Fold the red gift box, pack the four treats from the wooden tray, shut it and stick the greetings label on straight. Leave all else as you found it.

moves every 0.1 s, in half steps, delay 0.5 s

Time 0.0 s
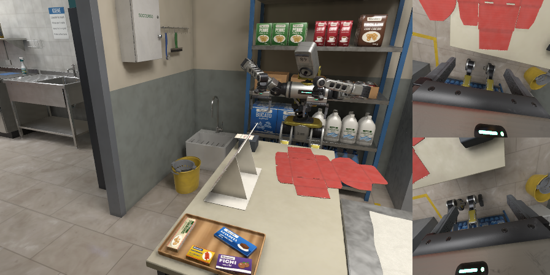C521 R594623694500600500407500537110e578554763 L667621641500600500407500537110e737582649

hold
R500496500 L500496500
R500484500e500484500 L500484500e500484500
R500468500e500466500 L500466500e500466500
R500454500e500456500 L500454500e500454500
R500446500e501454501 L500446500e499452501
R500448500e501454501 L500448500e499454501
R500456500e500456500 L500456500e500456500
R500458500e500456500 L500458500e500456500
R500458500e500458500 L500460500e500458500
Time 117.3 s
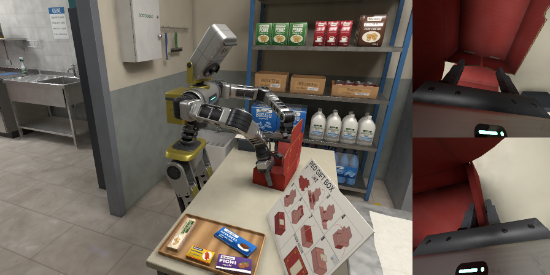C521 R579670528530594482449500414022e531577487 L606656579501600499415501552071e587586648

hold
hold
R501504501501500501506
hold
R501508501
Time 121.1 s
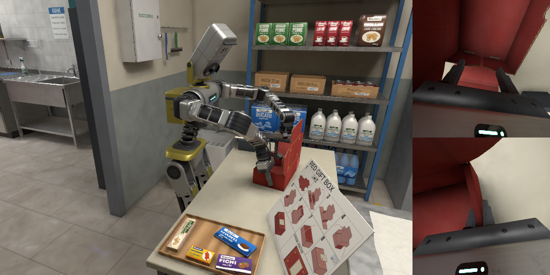C521 R579670527529594482448500414009e530579486 L606656579501600499415501552071e587585648

R501524501
R501524501
R501526501
R501528501
R501532501
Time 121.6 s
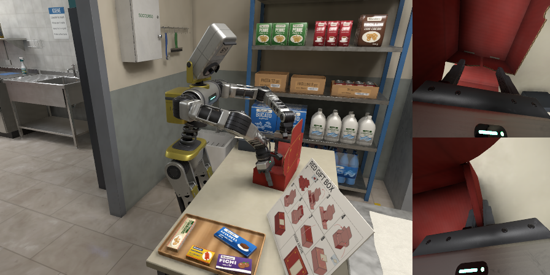C521 R579670527530594482448500414009e530580487 L606656579501600499415501552071e587585647

R501534501
R501534501
R501534501
hold
hold
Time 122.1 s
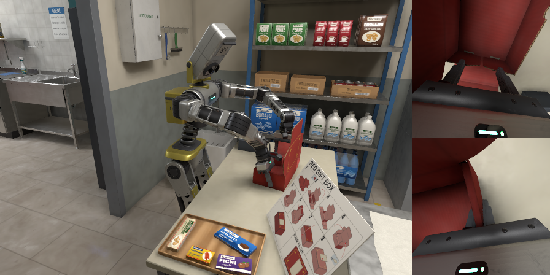C521 R579671527530594482448500414009e531580487 L606656579501600499415501552071e587585647

R501516501500498500490e503504503
R501500501500498500513e503494503
R501490501e501490501
R503488500
hold
R503502497
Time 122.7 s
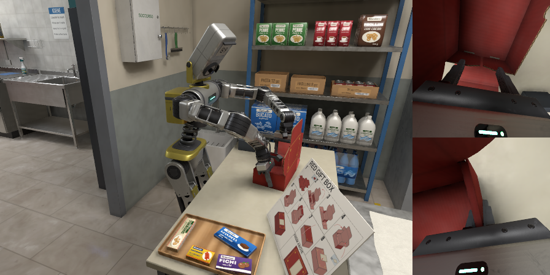C521 R579672527529594482448500415009e531581487 L606656579501600499415501552071e587585647

R501504499500500500478
hold
hold
hold
hold
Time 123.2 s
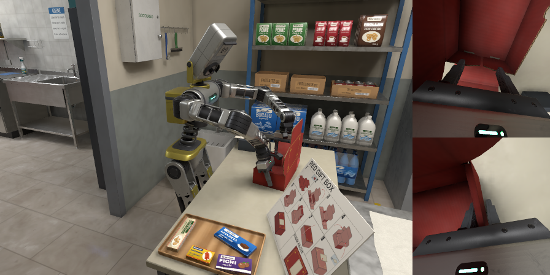C521 R579670528529594483449500414022e531579487 L606656579501600499415501552071e587585648

hold
R503504500500500500506
hold
R503508500
R503512500
R503516500
R503518500
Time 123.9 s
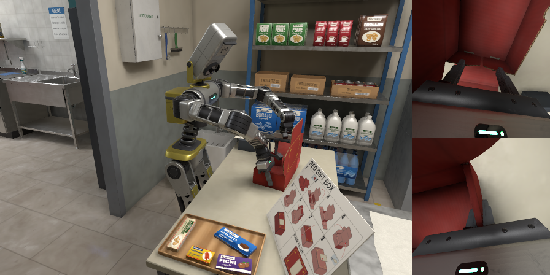C521 R579670527529594482449500414008e531579487 L606656579501600499415501552071e587585648

R501522501
R501524501
R501524501
R501526501
R501528501
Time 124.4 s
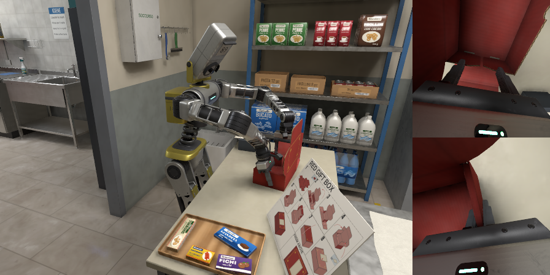C521 R579670527530594482448500414009e531579487 L606656579501600499415501552071e587585647

R501532501
R500534500
R500534500
R501534501
hold
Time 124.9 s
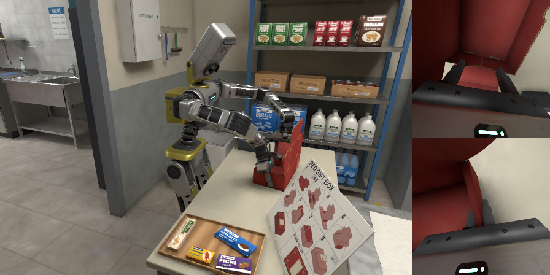C521 R579671527530594482448500414009e531580487 L606656579501600499415501552071e587585647

hold
R501530501500498500524
R501528499499498501500
R500524494490498501500
R501520486479500500500
R501520483474500502500
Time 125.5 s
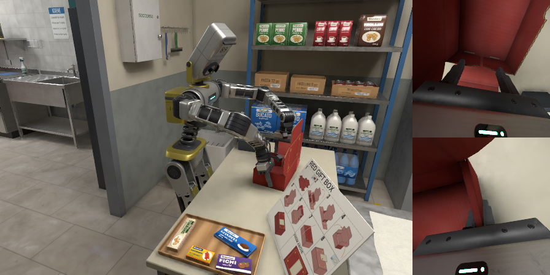C521 R579672527529594482448500414009e531580487 L606656579501600499415501552071e587585647

R501520483473500500500
R502524487480502499500
R500530492489502499500
hold
hold
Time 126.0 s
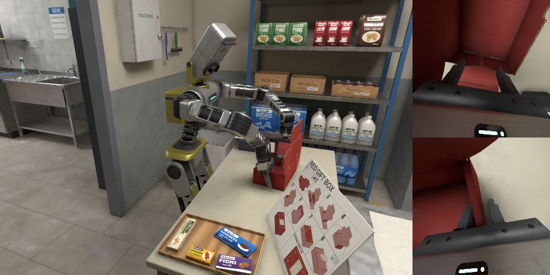C521 R579672527528594478450495414033e532580488 L606656579501600499415501552071e587585647

hold
R500526494 L499504501
R500524494 L500486506
L502456523499496501500
L507432537499490501497
R500524494 L508446536497474503500
L510472526495456507496
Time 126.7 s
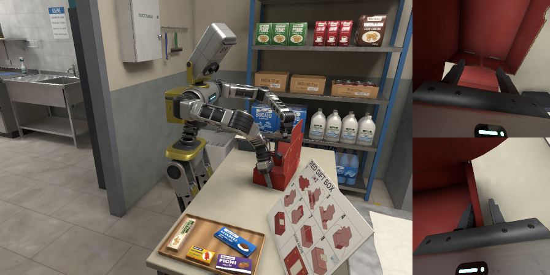C521 R579671525527592470451487414034e534580491 L606655579501600499415501552071e587585647

L512488522494446508500
L516490523494444508500
L517492525494444508500
L519494526493444507495e491494532
L519496526493446507500
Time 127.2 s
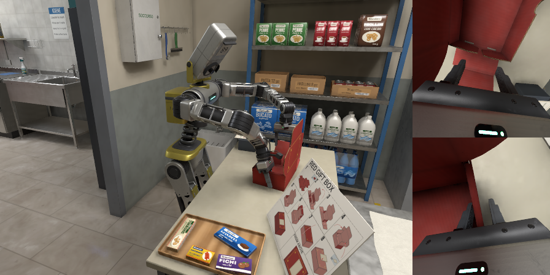C521 R579671525527592470451487414033e534580491 L607644585500600498410501544068e587580655

L519494526493446507500
L520494528492446510500
L520494528492446510496
L519496526493446507500
L519496526494444505500
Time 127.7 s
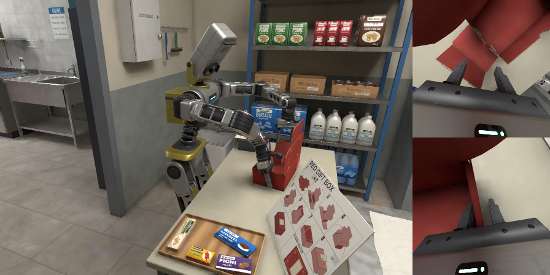C521 R579671525527592470450486414033e534580491 L610641592496599490400496494062e585580664

L520498525494444508500
L520500525492448510503e487494525
L525506531488456511500
L534514537481466515518
L542534543469480523500
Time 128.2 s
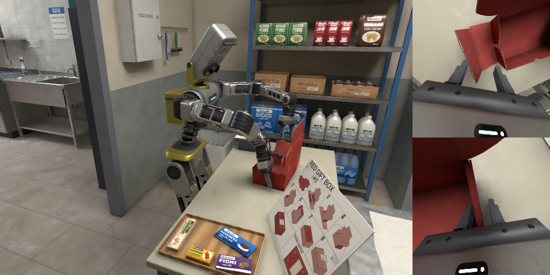C521 R579671525527592470450486414033e534580491 L614639600497598481416487447058e581580673

L545554543459494529500
L532564530453500529500
L517568509452500527500
L506572497452500527500
L502570493456500526500
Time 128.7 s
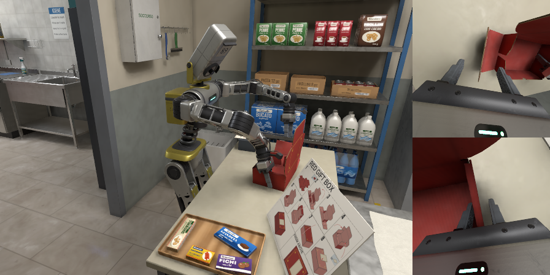C521 R579671525527592470450486414033e534580491 L620639608498595470448473419077e577581680

L500546494472500517500
hold
hold
hold
hold
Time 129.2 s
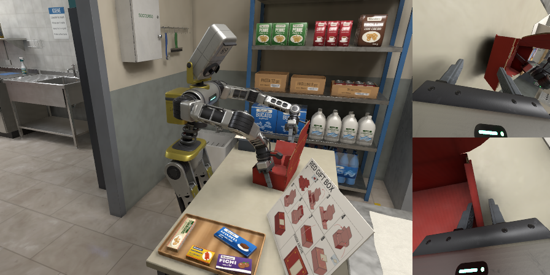C521 R579671525527592470450486414033e534580491 L626657614475568431465427441077e576600674

hold
L504504499
hold
hold
hold
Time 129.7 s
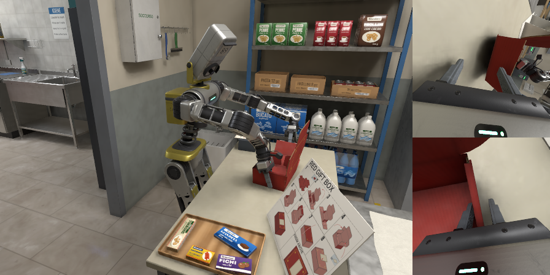C521 R579671525527591470450486414033e534580491 L626661614472561426468421447077e577602671

L491510475
L480518454
L473514446
L470506449e495498510
L470502449e497494508
L471502448e500496503
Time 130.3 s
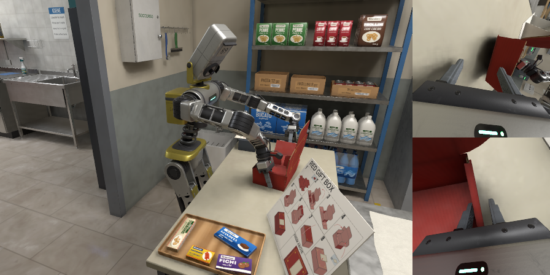C521 R579671525527592470450486414033e534580491 L626661612472561426468421447077e577602671

L470504446
L470502446500500500491
L471488448503500497500
L473476452509500495485
L481476464515500492500
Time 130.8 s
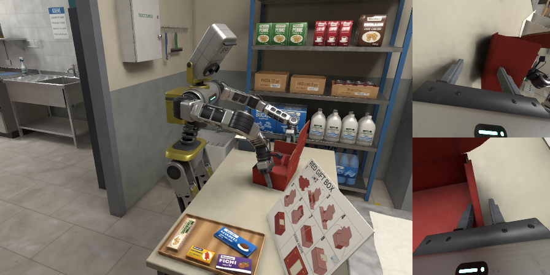C521 R579671525527591470450486414033e534580491 L619663600472561426468421447077e576603673

L487484474520500490495
L488490478523500487500
L487494474526500484500
L484498471531500483500
L485500468533502483500e528458459
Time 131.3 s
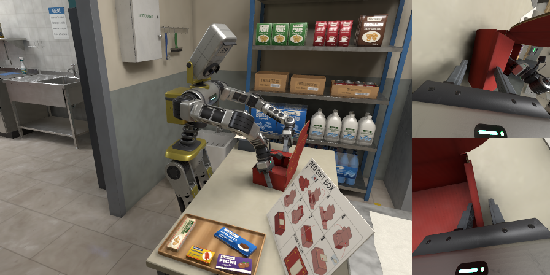C521 R579671525527592470450486414033e534580491 L611658586474564428467424445062e576601673

L484502471536504486500
L487508474537506491500
L492518483536506489500
L500526492532504485495
L504532496525500477500
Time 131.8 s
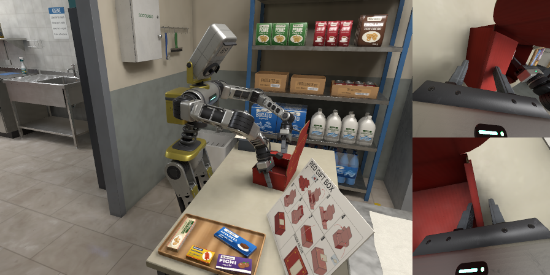C521 R579671525527591470450486414033e534580491 L607656580484582446458444428057e580593670

L509536498520498471492
L511538498514496465500
R500524494 L513540496507496464495
L514536498502496466500e501506486
L513530496499496472492e500506492
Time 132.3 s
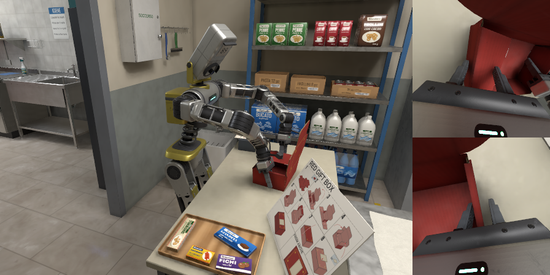C521 R579671525527591470450486414033e534580491 L604659575494596474449475418052e586586656

L514520504498498483500
L512516508497500494490
L512512513500500500485
L511510512
L508508509
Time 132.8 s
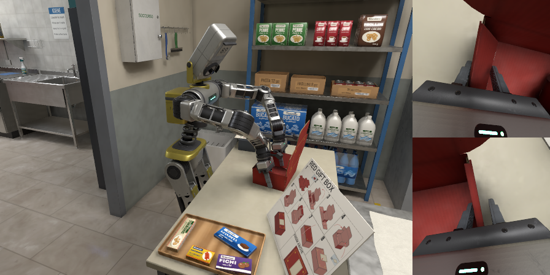C521 R579671525527591470450486414033e534580491 L607668575525596484449499414037e587585649

hold
L508506506
hold
L507506505
hold
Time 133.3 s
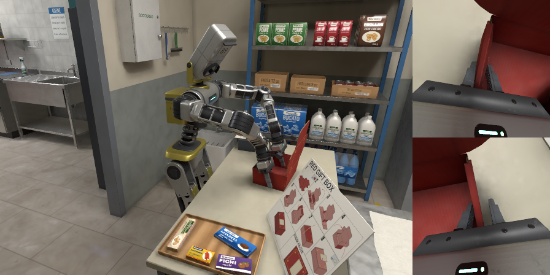C521 R579671525527592470450486414033e534580491 L608669577529594482448500414023e587586651

R503502500500500500500 L501502499500500500500
hold
hold
hold
hold
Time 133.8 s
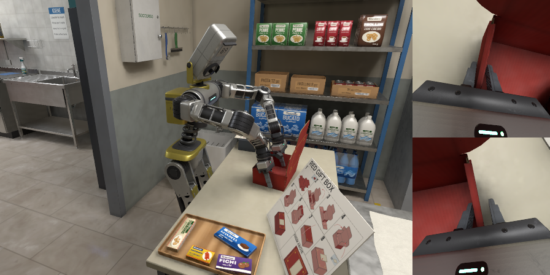C521 R579671525527591470450486414033e534580491 L609670577529594482448499414022e587586651

R500510497 L503500503
R499514496 L504500504
R499518496 L507502505
R499522496 L507502505503498500500
R499526496
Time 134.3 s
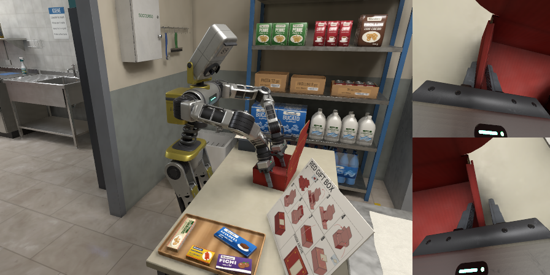C521 R579671526526592471450487414033e534580491 L609670577529594481448499414022e587586651

R499528496 L507500505
R499528496
hold
hold
hold
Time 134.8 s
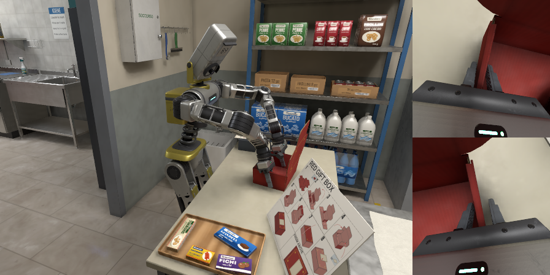C521 R579671526526592471450487414033e534580491 L609670577529594482449500414022e587586651

L506502503
L506502503500498500478
hold
L504502502
hold
